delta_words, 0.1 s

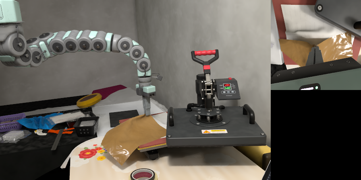R 24 454 1352, 0 100 0, 51 0 -86, 2. Base. Camera 1382, -2 24 97, 100 8 0

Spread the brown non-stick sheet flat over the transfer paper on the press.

R right 0 close 2 B491497500
